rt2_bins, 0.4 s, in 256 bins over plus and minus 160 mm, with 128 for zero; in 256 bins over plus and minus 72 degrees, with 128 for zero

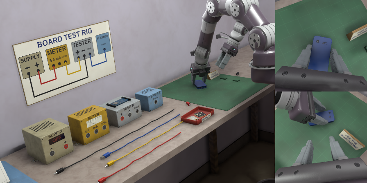R 426 -149 99, 39 41 -82, 71 -70 -1, 45. L 522 -75 27, 37 -36 -86, -70 -71 0, 52. Base. Camera -438 1610 686, 60 -72 -33, -79 -60 -12

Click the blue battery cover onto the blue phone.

0 128 128 128 128 128 128 133 128 128 128 128 128 128 65 128 128 128
